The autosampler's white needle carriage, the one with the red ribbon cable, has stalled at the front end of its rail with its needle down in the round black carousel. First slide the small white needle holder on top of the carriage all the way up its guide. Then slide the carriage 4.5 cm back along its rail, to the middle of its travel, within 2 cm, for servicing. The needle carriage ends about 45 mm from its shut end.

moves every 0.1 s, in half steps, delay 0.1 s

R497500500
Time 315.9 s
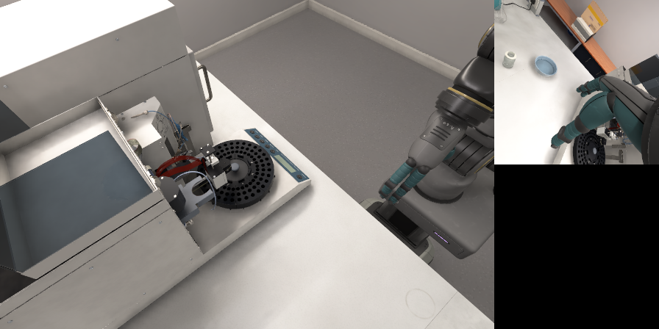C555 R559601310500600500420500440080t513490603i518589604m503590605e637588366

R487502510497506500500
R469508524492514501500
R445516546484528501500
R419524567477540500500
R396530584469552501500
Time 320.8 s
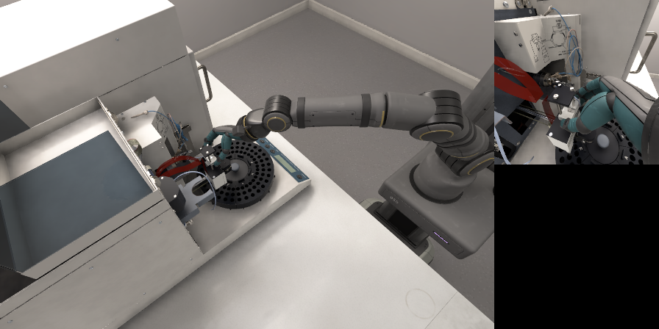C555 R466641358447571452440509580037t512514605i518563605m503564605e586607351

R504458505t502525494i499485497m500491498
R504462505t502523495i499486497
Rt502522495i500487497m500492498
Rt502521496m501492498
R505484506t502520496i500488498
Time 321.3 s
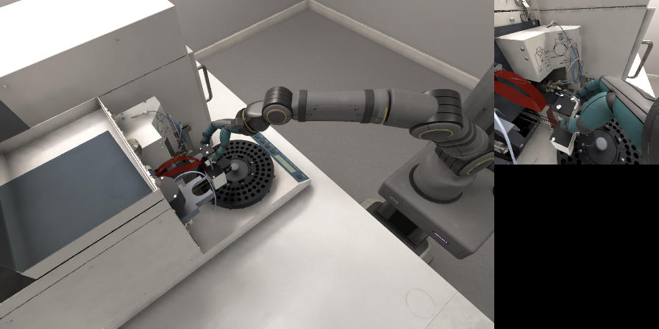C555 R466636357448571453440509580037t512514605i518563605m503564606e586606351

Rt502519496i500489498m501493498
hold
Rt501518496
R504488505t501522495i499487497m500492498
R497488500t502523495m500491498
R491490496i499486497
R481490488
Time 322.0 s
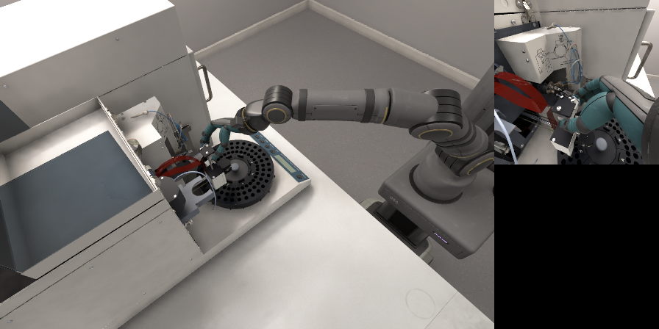C555 R465636357447571453440509580037t512514605i517563606m503564606e586607351

R473490482
R467492477t502523495
R464492475
R465492476
R472494481
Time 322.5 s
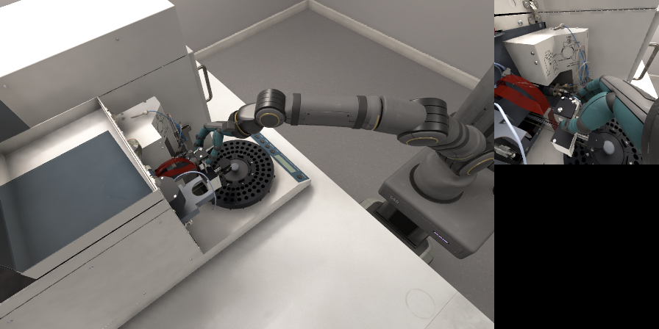C555 R461636354448571453440509580037t511513605i517563605m502564606e579614351

R480494487
hold
Rt503522495i500488497
Rm501492498
hold
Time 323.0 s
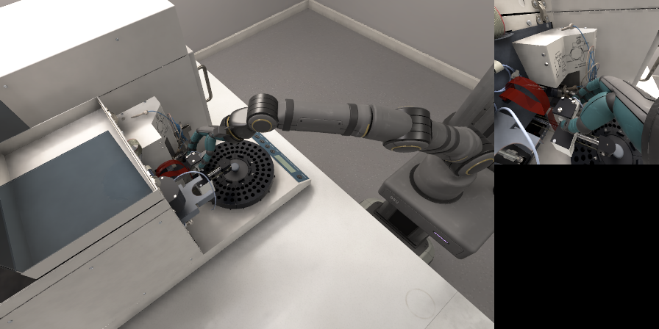C555 R458636351447571453440509580037t511513605i517562605m502563606e577618351

Rt503523495
Rt502518497i501491498m501494498
Rt501506500i500497500m500498500
R500496500t500499500i500501500m500501500
R500498500t500499500i500501500m500501500
Rt500499500i500502500m500502500
R503498502t501498500i500503500m500502500
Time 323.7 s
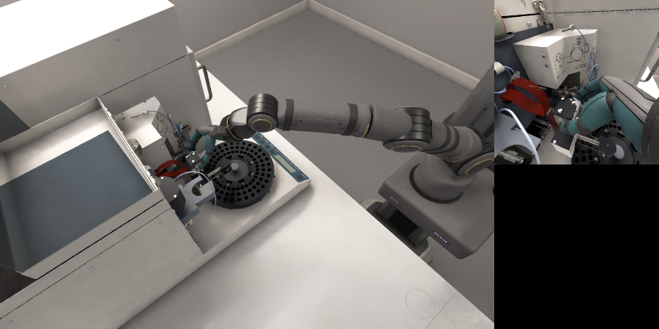C555 R458635352447570453440508580042t510510605i517564605m502565606e577618351

R510490507t501495500i500506500m500506500
R524470521t502491499i500511500m501510499
R539448535t502487499i501515500m501514499
R555428550t501485499i501517499m501517499
R565416557t501486499m501515500
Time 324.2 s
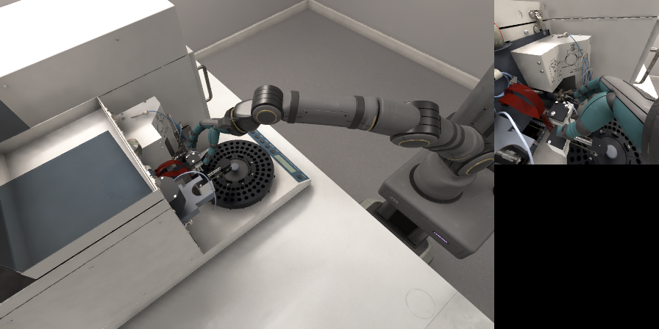C555 R462629356447570453440508580069t512498604i517580606m503580605e581611352

R563416556i500509499
R557426548
R539450532t500499500
R521472519
hold
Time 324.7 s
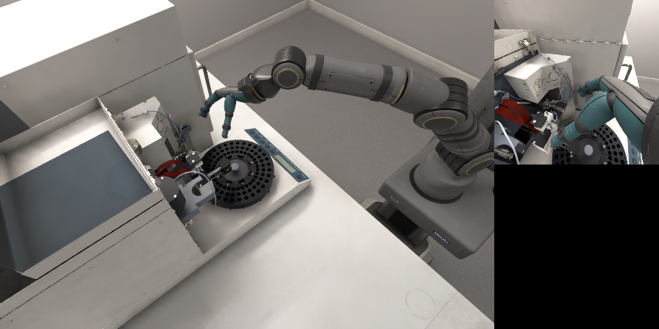C555 R472616364447570453440508580080t513489603i518589604m503589605e589603355

hold
hold
hold
hold
hold
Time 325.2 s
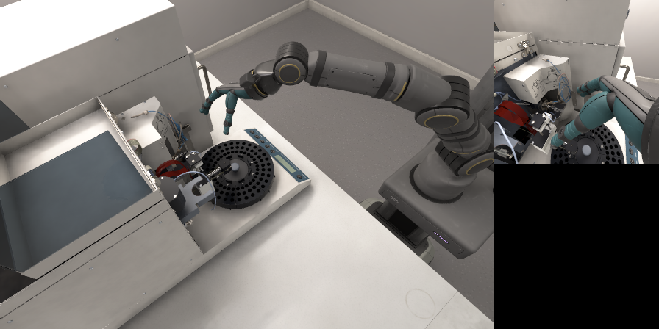C555 R472616365447570453440508580080t513489603i518589604m503589605e589603355

hold
hold
hold
hold
hold
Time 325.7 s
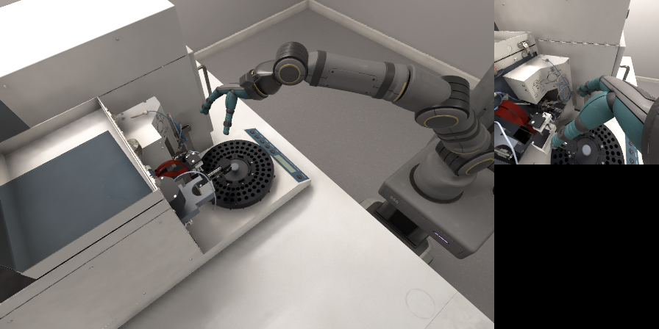C555 R472616365447570453440508580080t513489603i518589604m503589605e589603355

done
